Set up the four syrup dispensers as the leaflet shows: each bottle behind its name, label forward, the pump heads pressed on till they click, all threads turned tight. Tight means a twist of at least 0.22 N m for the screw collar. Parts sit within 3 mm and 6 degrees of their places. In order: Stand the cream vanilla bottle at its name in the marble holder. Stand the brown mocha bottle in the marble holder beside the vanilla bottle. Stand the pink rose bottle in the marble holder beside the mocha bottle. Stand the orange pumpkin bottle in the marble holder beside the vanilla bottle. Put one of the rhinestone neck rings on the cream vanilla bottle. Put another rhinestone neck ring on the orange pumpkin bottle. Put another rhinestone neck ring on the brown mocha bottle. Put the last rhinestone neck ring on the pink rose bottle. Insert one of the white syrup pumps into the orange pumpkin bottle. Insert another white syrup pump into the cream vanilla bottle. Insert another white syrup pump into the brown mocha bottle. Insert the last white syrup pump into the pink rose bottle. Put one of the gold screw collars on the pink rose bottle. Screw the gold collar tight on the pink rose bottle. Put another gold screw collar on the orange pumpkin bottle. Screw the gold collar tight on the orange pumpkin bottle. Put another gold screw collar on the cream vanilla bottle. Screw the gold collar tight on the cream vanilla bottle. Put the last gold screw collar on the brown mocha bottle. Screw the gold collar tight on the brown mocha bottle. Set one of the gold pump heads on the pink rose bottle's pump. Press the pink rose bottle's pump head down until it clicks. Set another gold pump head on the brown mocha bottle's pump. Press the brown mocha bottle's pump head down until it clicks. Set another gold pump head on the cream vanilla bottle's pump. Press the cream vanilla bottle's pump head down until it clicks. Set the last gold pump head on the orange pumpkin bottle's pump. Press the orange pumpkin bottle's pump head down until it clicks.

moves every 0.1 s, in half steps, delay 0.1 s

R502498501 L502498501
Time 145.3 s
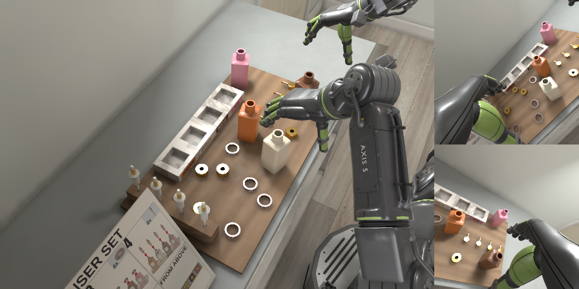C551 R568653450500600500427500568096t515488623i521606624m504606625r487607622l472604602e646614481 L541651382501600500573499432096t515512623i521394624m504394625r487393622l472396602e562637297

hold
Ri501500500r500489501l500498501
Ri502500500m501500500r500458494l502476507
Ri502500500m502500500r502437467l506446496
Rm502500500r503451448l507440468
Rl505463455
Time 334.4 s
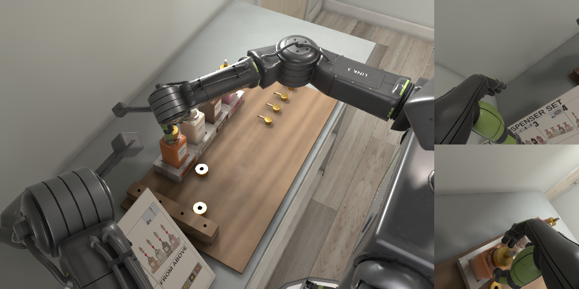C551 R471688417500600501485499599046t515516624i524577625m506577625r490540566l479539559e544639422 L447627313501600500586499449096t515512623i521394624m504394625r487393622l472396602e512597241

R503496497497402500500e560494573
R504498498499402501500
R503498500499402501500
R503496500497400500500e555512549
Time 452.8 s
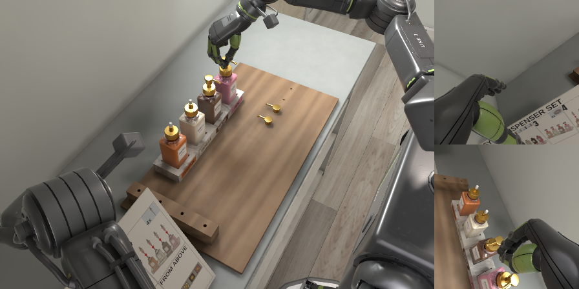C551 R508670460500600501401500489000t515544623i524554625m506554624r490542558l478541553e606633461 L448626312501600500586499449096t515512623i521394624m504394625r487393622l472396602e513598241

R598522516499584499500t500482500i499514499m500514500
R597522514499584499500i499507499r500500502l500500502
R591528514500586497500m500504500r500499503
R581536513500586497500t500498500r500500502e532506495
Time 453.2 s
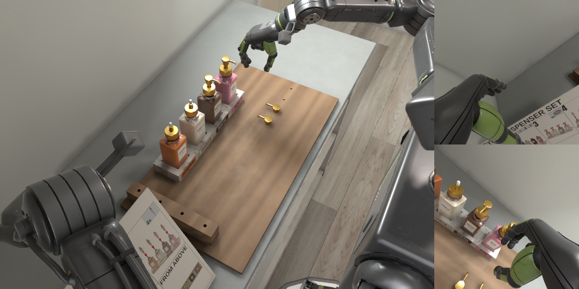C551 R530676464499600500414499551042t515519624i524575625m506576625r490541563l478540557e628636460 L447627313501600500586499449096t515512623i521394624m504394625r487393622l472396602e512597241

R565552510500584497500r500500501
R547566509500586497500l501499501
R527584504500586497500
R511594500500586497500
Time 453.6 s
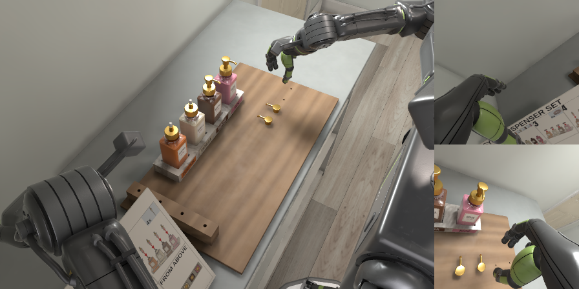C551 R545687466499600500462500593045t515517624i524577625m506577625r490541566l479539559e630638460 L447627313501600500586499449096t515512623i521394624m504394625r487393622l472396602e512597241

R504594498500582497500e410516511
R501586499500574497500e412520505
R501564499501554499500e436518500
R503540497501534499500
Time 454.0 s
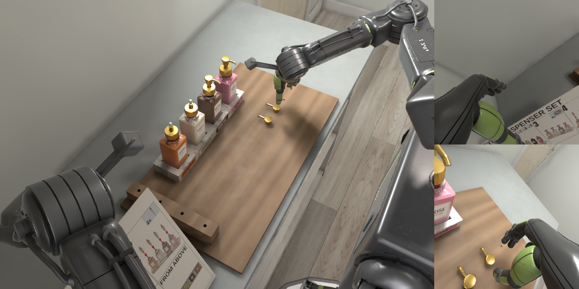C551 R546707467500600500522500597045t515517624i524577625m506577625r490541566l479539560e612642462 L447627313501600500586499449096t515512623i521394624m504394625r487393622l472396602e512597241

R504518498500518500500
hold
hold
hold
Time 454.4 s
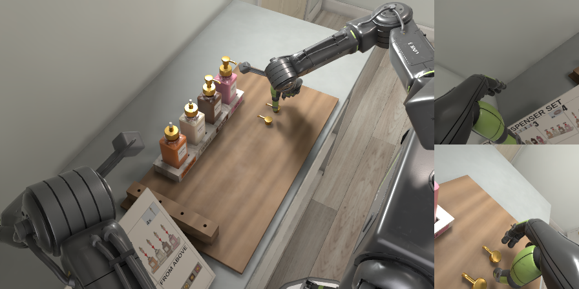C551 R546713466500600500538500592045t515517624i524577625m506577625r490541566l479539560e607644462 L447627313501600500586499449096t515512623i521394624m504394625r487393622l472396602e512597241

hold
hold
R500498500
hold
hold
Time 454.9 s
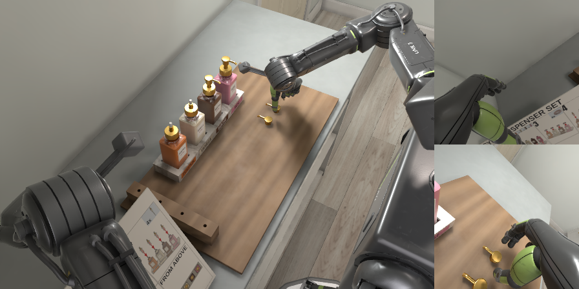C551 R546713467500600500538500592045t515517624i524577625m506577625r490541566l479539560e607644462 L447627313501600500586499449096t515512623i521394624m504394625r487393622l472396602e512597241

R501512501t500503500i500497500m500497500
R499528504t500505500i500498500m500498500l500500499
R499532504t500502500i500498500m500498500l500501500
R502526504t500506499i500497500m500497499l500500499
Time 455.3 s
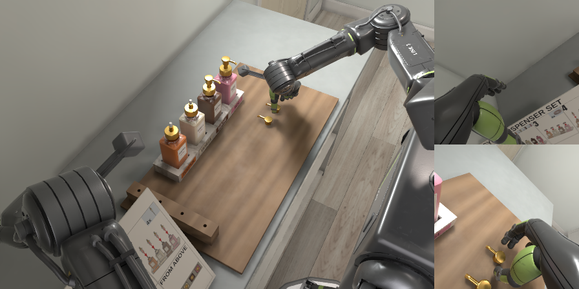C551 R545717467500600500538500592040t515520625i524575625m506575625r490541566l479539559e607645461 L447627313501600500586499449096t515512623i521394624m504394625r487393622l472396602e512597241

R503514503t500499500i500499500m500499500l500500501
R503502500500500500500t500499500
R501498499
hold
hold
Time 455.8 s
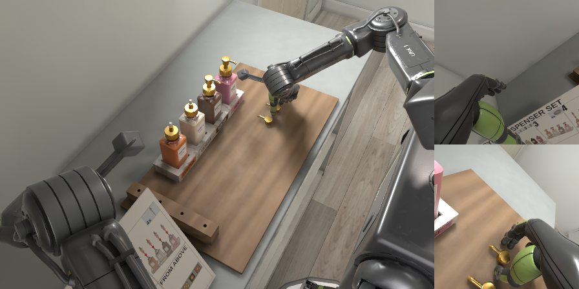C551 R545720468500600500538500592039t515520624i524573625m506574625r490541566l479539560e606647461 L447627313501600500586499449096t515512623i521394624m504394625r487393622l472396602e512597241

R500502500l500500499
R501504499
R503506500
R503506500
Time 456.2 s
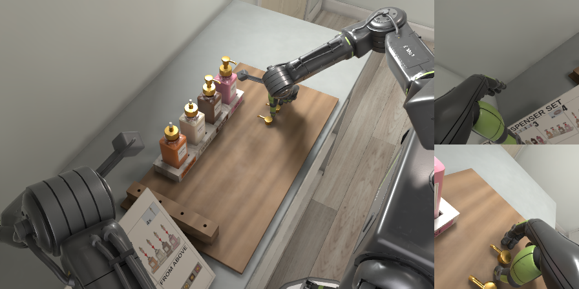C551 R545721468500600500538500592039t515520624i524574625m506574625r490541566l479539559e606647461 L447627313501600500586499449096t515512623i521394624m504394625r487393622l472396602e512597241

R501506499
R501506499
R501498499
hold
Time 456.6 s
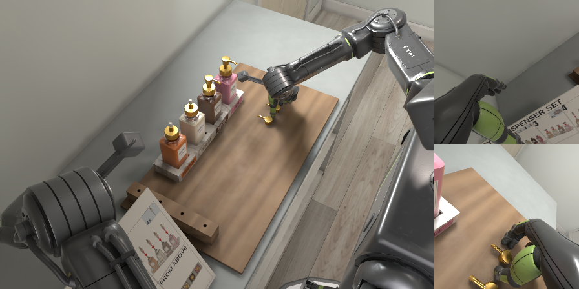C551 R545722468500600500538500592039t515520624i524574625m506574625r490541566l479539559e605648461 L447627313501600500586499449096t515512623i521394624m504394625r487393622l472396602e512597241

hold
R503498500
hold
hold
R503490500t500503500i500499500m500499500
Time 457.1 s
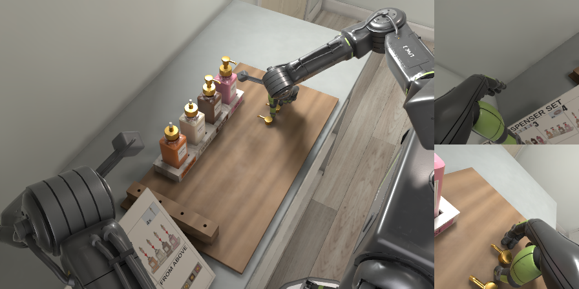C551 R545722468500600500538500592039t515520624i524574625m506574625r490541566l479539559e605648461 L447627313501600500586499449096t515512623i521394624m504394625r487393622l472396602e512597241

R501484501t501507499i500497500m500497499r500500498l500500498
Rt500505500i500496500m500495500r500499500l501500500
Rt500504500i500496500r500500501l500500501
Ri500496500m500496500
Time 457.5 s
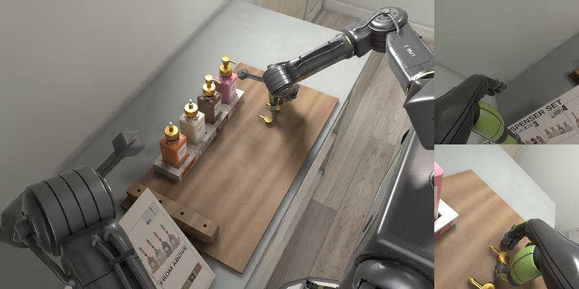C551 R545720468500600500538500592031t516525624i524571625m506571625r490540565l479539558e606647461 L447627313501600500586499449096t515512623i521394624m504394625r487393622l472396602e512597241

Rt500503500i500496500m500496500
Rt500503500i500496500m500496500
Rt500504500i500496500m500496500
Rt500499500i500496500m500496500
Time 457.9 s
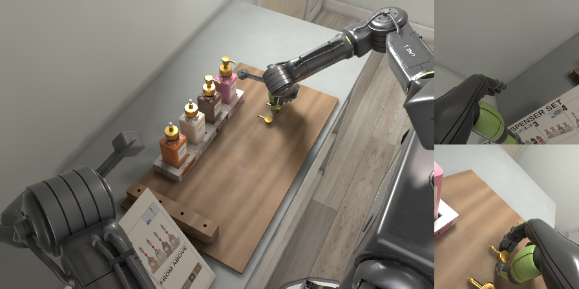C551 R545720468500600500538500592024t515527624i524566625m506566625r490540566l478539560e606647461 L447627313501600500586499449096t515512623i521394624m504394625r487393622l472396602e512597241

Ri500496500m500496500
Ri500496500m500501500
Ri500496500
Ri500495500
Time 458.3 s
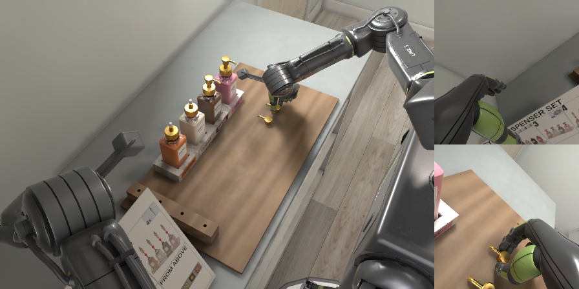C551 R545720468500600500538500592021t515526624i524561625m506563625r490540566l478539560e606647461 L447627313501600500586499449096t515512623i521394624m504394625r487393622l472396602e512597241

R501494499i500495500
R501484499t500504499i499499499m500498499
R501472499t500507499i499500499m500497499r500500497l501500498
R503468500t500506499
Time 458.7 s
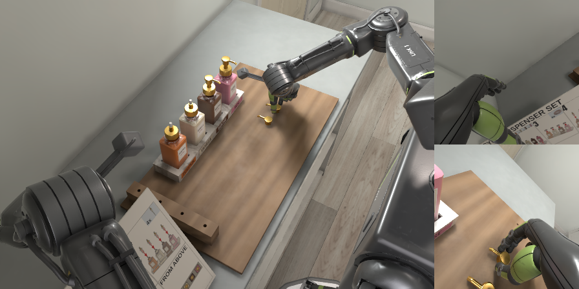C551 R545719468500600500538500592020t515526624i524557626m506565625r490540566l478539560e606647461 L447627313501600500586499449096t515512623i521394624m504394625r487393622l472396602e512597241

R503470500i500498500m500498500r500500497l501500497
R501482499t500504499i500496499m500497499r500500497
Rt500505499l500500498
R501498499r500500497l500500498
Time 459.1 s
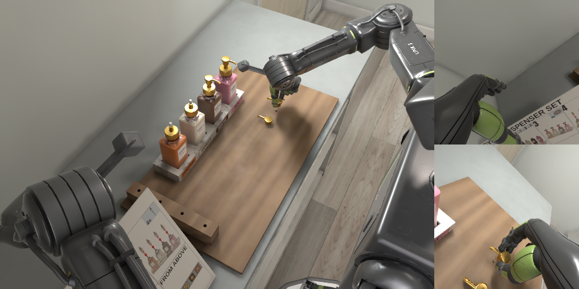C551 R545713468500600500538500592018t515528624i524558625m506564625r490540562l479539557e607645462 L447627313501600500586499449096t515512623i521394624m504394625r487393622l472396602e512597241

Rt501507499i499497499m500496499r500500497l500501498
R500496497500498500500l500501498
R494482492500482500500r499501498l500501498
R484468485500460500500
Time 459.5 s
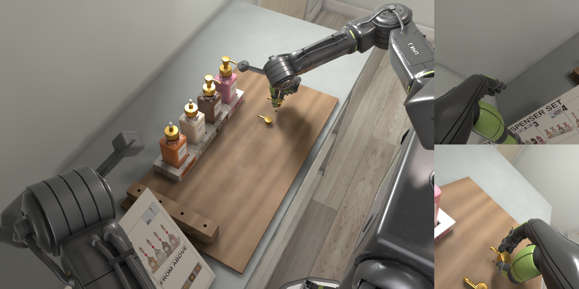C551 R545713468500600500538500593017t515528624i524558625m507563625r490540559l479540554e607645462 L447627313501600500586499449096t515512623i521394624m504394625r487393622l472396602e512597241

R470460471500440500500
R454454459500426500500e513478501
R448452453500418500500e511474500
R446452452499418501500t500507498r500501499l500501499e514478500
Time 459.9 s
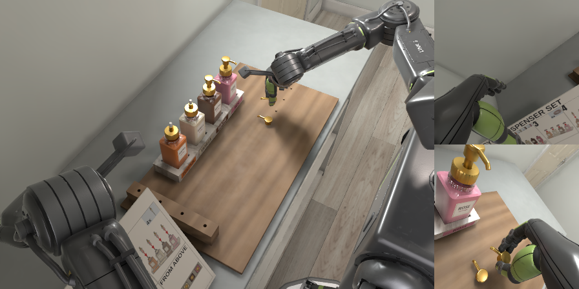C551 R538705462501600500496500600017t515528624i524558625m507563625r490541558l478540553e610641462 L447627313501600500586499449096t515512623i521394624m504394625r487393622l472396602e512597241

R448454450499418501500t500508498m499496499e514486500
R448452453499416501500t500509498i499496499r500501499l500501499e510486498
R448452453499416501500m500495498r500501499e507482498
R448452453499418501500t501510498i499495499m500494498
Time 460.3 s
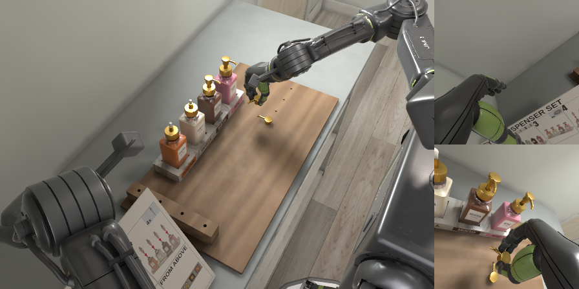C551 R526695451501600500437500578017t515529624i524558625m506563625r490542557l478541552e612637461 L447627313501600500586499449096t515512623i521394624m504394625r487393622l472396602e512597241

R446450452499416501500r500501499
R446450452499418501500
R446452452497418503500
R445452453497416503500
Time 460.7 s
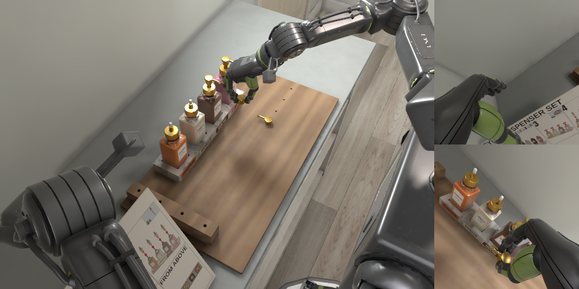C551 R514684441501600501403501525016t515529624i523557626m506563625r490543556l478542552e610634461 L447627313501600500586499449096t515512623i521394624m504394625r487393622l472396602e512597241

R445452453499416501500
R445454459499418501500e422494487
R441464475499416501500e409502480
R439472492499418501500e399510470
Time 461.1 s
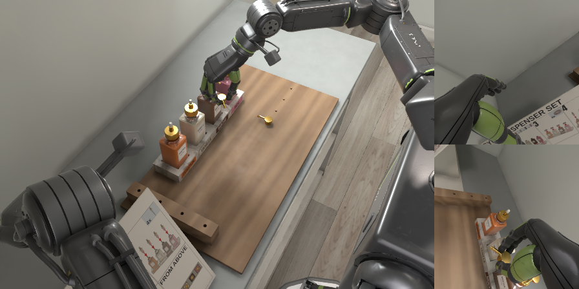C551 R501674431501600500407501463016t515529625i523557626m506563625r490543556l478542552e596632459 L447627313501600500586499449096t515512623i521394624m504394625r487393622l472396602e512597241

R445484509499430501500
R452492521500440503500
R457496525501446501500
R465498522501456501500
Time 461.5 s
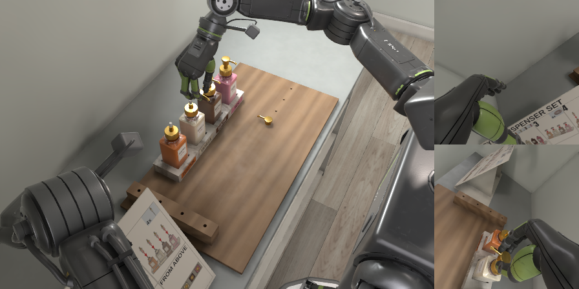C551 R488671433500600500440500420016t515529625i523557626m506563625r490543556l478542552e574635451 L447627313501600500586499449096t515512623i521394624m504394625r487393622l472396602e512597241

R474498516501468501500
R488498510501482501500
hold
Rt499510497l500500499
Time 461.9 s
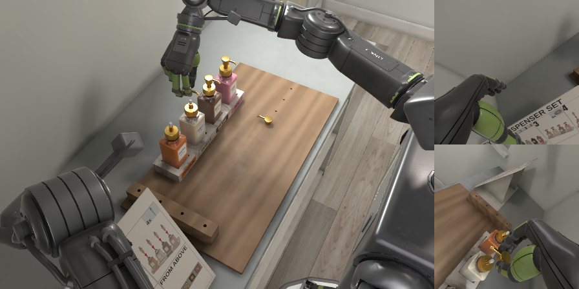C551 R482671436500600499462499407016t515529625i523557626m506563625r490543556l478542552e558634440 L447627312501600500586499449096t515512623i521394624m504394625r487393622l472396602e512597241

hold
hold
Rt500507499i500498499m500495498l501500500
Rl501500501
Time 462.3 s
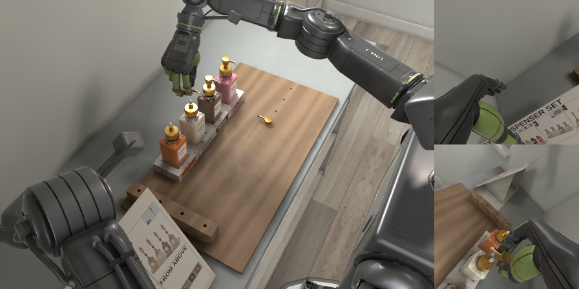C551 R482671436500600500462500407016t514529624i523557625m506563625r490543556l478542551e558634440 L447627313501600500586499449096t515512623i521394624m504394625r487393622l472396602e512597241

R506500500r500500501
hold
hold
hold
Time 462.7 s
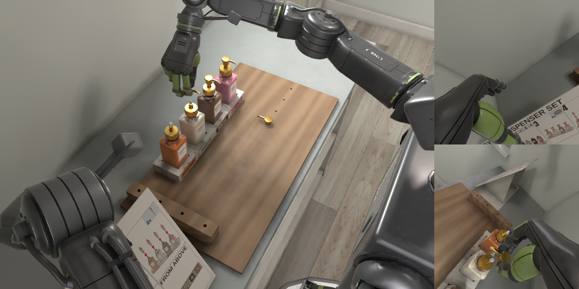C551 R482671436500600500462500407017t514528625i524557625m506563625r490543557l478542552e559635440 L447627313501600500586499449096t515512623i521394624m504394625r487393622l472396602e512597241

R506500500500502503500t501511497i499496499m500493497
R507504498500506503500t502512497
R508508500499508504500t502514496i499495499m500491497r500500499
R508508500499508507500t501513496l500500499
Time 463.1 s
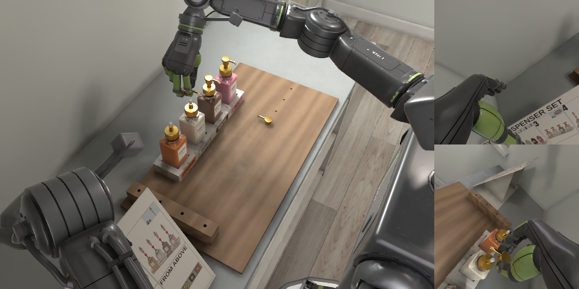C551 R483671436499600500461500408016t515529625i524557625m506563625r490543557l478542552e561635442 L447627312501600500586499449096t515512623i521394624m504394625r487393622l472396602e512597241

R510508498500508506500
R508506497500508506500
R507506498497508506500
R507508498497508506500e522502515
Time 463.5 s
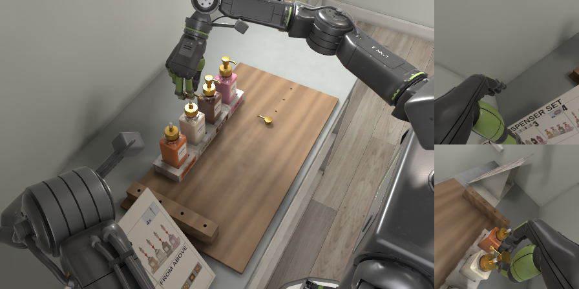C551 R484674436495600500455498411015t515529624i524556626m506562625r490543556l478542551e567637447 L447627313501600500586499449096t515512623i521394624m504394625r487393622l472396602e512597241

R507510498e519500509
R506508500e509504503
R504510498500500500500e500506500
R503508500e496508499
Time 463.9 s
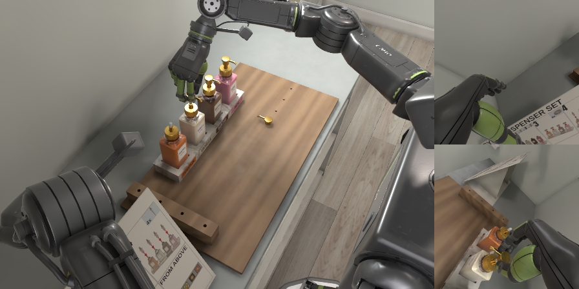C551 R484676435492600500452496413015t515529624i524556626m506562625r490543556l478542551e570638449 L447627313501600500586499449096t515512623i521394624m504394625r487393622l472396602e512597240

R503508500
R503508500
R501508501t500515496i499495498m499490496
Rt500516495i499494497
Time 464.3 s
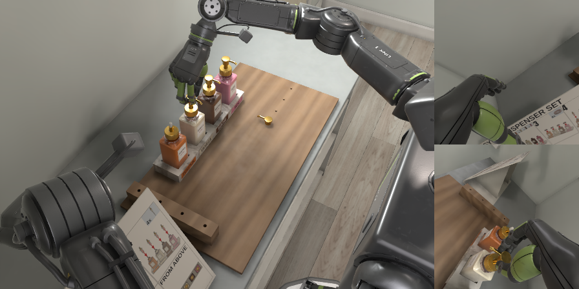C551 R484678435492600500451496413015t515529624i524556626m506562625r490543556l478542551e570639450 L447627312501600500586499449096t515512623i521394624m504394625r487393622l472396602e512597241

R501498501t501518495i499493497m499489495
hold
Ri498494498
hold
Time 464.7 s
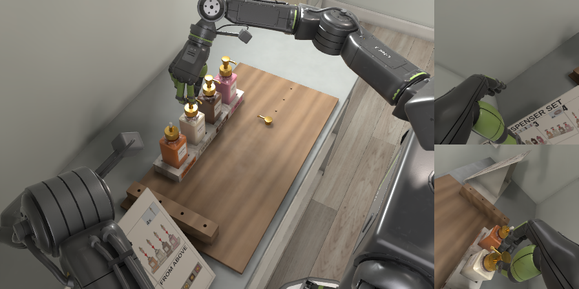C551 R484678435492600500451496413015t515529624i524556625m505562625r490543556l478542551e570639449 L447627313501600500586499449096t515512623i521394624m504394625r487393622l472396602e512597241

hold
hold
R503498500500494500500t500515496i499495499m500490496
R503498500500490500500t500510497i500497499m500493497
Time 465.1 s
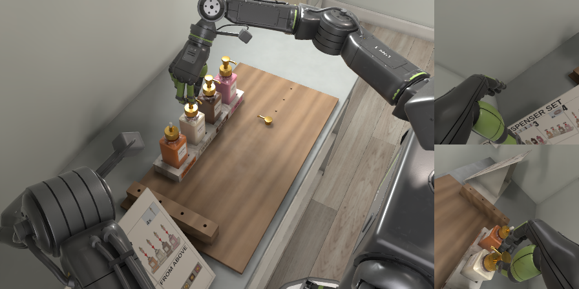C551 R484678435492600500452496413015t515529624i523556625m505562625r490543556l478542551e570639449 L447627313501600500586499449096t515512623i521394624m504394625r487393622l472396602e512597241

R503498500500492500500t500503499i500499499m500498499
Rt500499500i500501500m500501500
Rt500497500i500503500m500503500
Rt500496500i500505500m500505500
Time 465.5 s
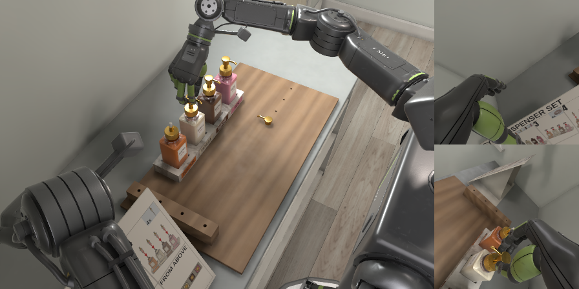C551 R484678435492600499456496410017t516528624i524557625m505563625r490543556l478542551e569640448 L447627313501600500586499449096t515512623i521394624m504394625r487393622l472396602e512597241

Rt500494500i501513500m500507500r500498503l501498504
Rt500498500i500511500m501504500r500497504l500499503
Rr500498506l501498506
hold
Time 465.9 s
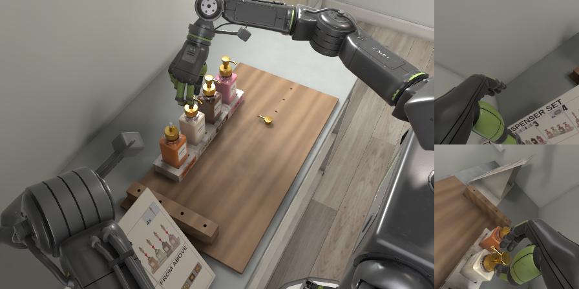C551 R484678435492600499456496410031t516523625i524568625m506570625r490541559l478540553e568640448 L447627313501600500586499449096t515512623i521394624m504394625r487393622l472396602e512597241

Rl500500503
Rt499501500r500500502l500500502
Rr500500502
R504496501r500500502
R503484503r500500502l501500501
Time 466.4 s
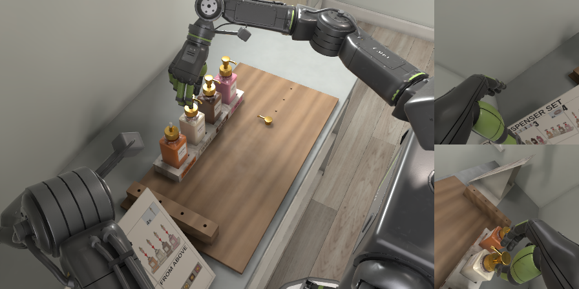C551 R484678435492600499456496410031t515524625i524570625m506570625r490540564l478539558e569640448 L447627313501600500586499449096t515512623i521394624m504394625r487393622l472396602e512597241

R499474504500500497500t500506500i500496500m500495500
R492474509501500490500l500500501
R489482512501500487500t500505500i500496500m500495500
R493490507501500490500t500505500i500495500m500495500
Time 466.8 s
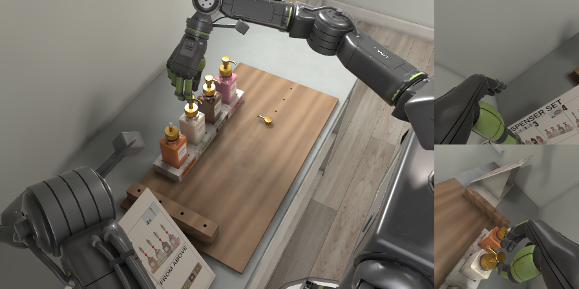C551 R483674437496600499456498410023t515528625i524567625m506566625r490540566l479539559e565637446 L447627313501600500586499449096t515512623i521394624m504394625r487393622l472396602e512597241

Rt500504500m500495500
R504500501t500505500i500495500m500495500
R507502501t500505500i500495500m500495500
Rt500505500i500495500m500495500
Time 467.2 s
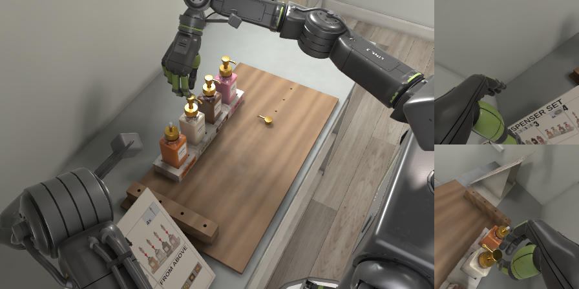C551 R482673438500600500456500410012t515534625i524562625m506560625r490540566l478539560e561636442 L447627312501600500586499449096t515512623i521394624m504394625r487393622l472396602e512597241

R503502500t500505500i500495500m500495500
Rt500505500i500495500m500495500
R503500500t500505500i500495500m500495500
Rt500503500i500496500m500499500
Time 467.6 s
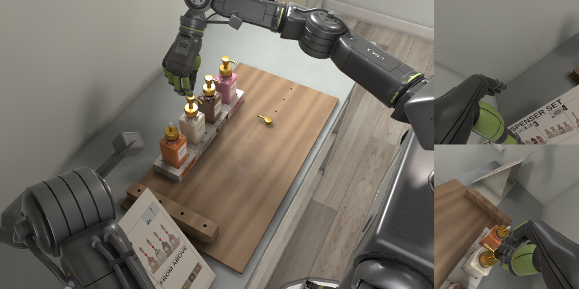C551 R482674438500600500456500410000t515540625i524555626m506554625r490540566l478539560e561636442 L447627313501600500586499449096t515512623i521394624m504394625r487393622l472396602e512597241

Rt500506498i499497499m500498499l500500499
Rt501512496i498495498m499494497r500500497l501500497
Rt502518493i498493497m499491496
R503500500t501509497i499496499m500495498r500500497l501501497
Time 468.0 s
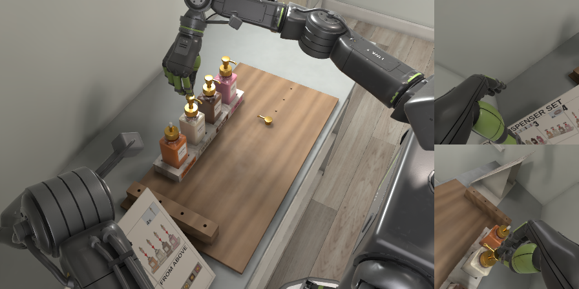C551 R482674438500600500456500410000t515543624i523552625m506552625r490540565l479539559e561636442 L447627313501600500586499449096t515512623i521394624m504394625r487393622l472396602e512597241

R503504500t500503499i500499499m500498499r500500497l501501497
R503510500r500500497l500500498
R504512501r500501498l500501498
R506512500t500507497i499497499m500497498
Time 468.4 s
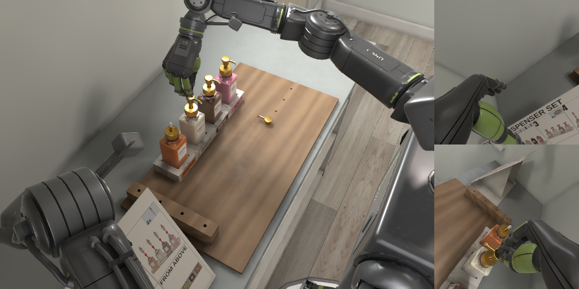C551 R482675438500600500456500410000t515543624i524552625m506551625r490540561l479540555e561637442 L447627313501600500586499449096t515512623i521394624m504394625r487393622l472396602e512597241

R503516500t501513495i499494498m500494497
R503522500t502518493i498492497m499492496r500501498l500500499
R504526501l500500498
R504528501t502517493r499501497
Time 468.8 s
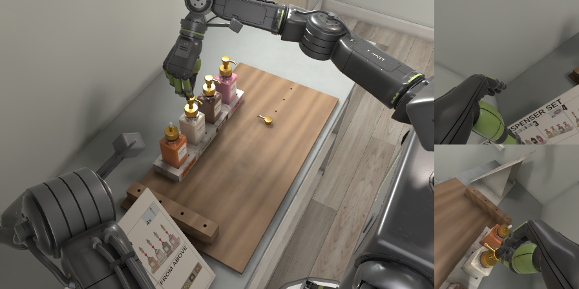C551 R482676438499600500456500410000t515544624i524551624m506550625r490541560l479541554e561638443 L447627312501600500586499449096t515512623i521394624m504394625r487393622l472396602e512597241

Rl500501498
hold
hold
R503498503501502499500
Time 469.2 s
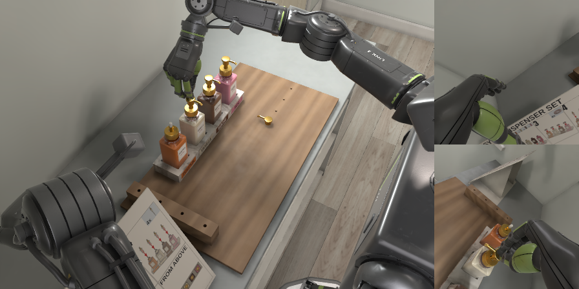C551 R483677437499600500456499410000t515545624i523551625m505550625r490542557l478542551e561638443 L447627312501600500586499449096t515512623i521394624m504394625r487393622l472396602e512597241

R506476503501506499500t502515494i498494498r500501499
R523468508500524500500t501505498i500501500m501501499r500500501l500499501e548482534
R544476512500544500500t500486501i502514501m501516501r501497503l500499503e585486559
R558484514499552501500t500473501i503524502m501522501r500497507l501498507e598492560
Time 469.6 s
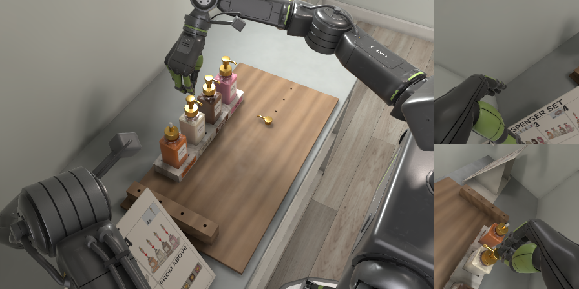C551 R485673439500600501444501417000t515545624i524553625m506552625r490542557l478541552e566636446 L446627313501600500586499449096t515512623i521394624m504394625r487393622l472396602e512597241

R568488518499560501500t500474501i500516500m500519500r500499508l501499504e610490552
R578494522500572500500t500483500i499512499m500513500r500501505 L503498500
R587498525500580500500m500507500r500501503l500500502
R595498524499586499500
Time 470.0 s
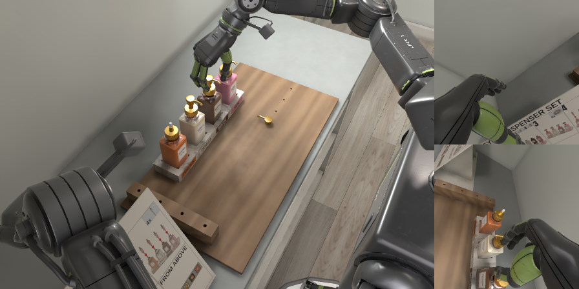C551 R501671444500600501411501454041t515518625i524574625m506575625r490540565l479540557e591633458 L447627313501600500586499449096t515512623i521394624m504394625r487393622l472396602e512598241

R598496524497588500500
R597496526499590499500l500500501
R594500526499590499500
R586508523500590500500
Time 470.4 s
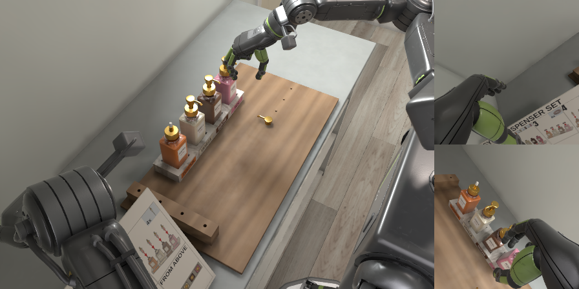C551 R522671450500600500402500520045t515516625i524577625m506577625r490540566l478540559e618632461 L447627313501600500586499449096t515512623i521394624m504394625r487393622l472396602e512597241

R573522519500590497500l501499501e531502496
R556540517500590497500e500496500
R539556512500590497500e466494504
R523576505500590497500
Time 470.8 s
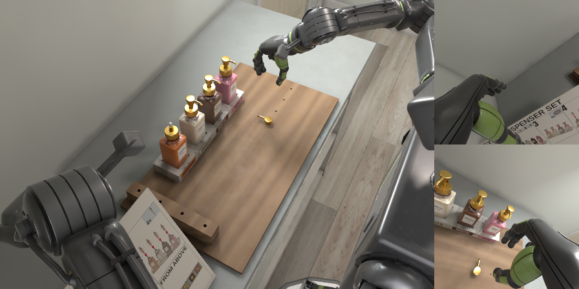C551 R536678454498600500437499578045t515516625i524577625m506577625r490540566l479539560e626634460 L447627313501600500586499449096t515512623i521394624m504394625r487393622l472396602e512597241

R511590503501592496500
R504598501500592494500
R501598499500588497500
R501592496501584499500e408534493
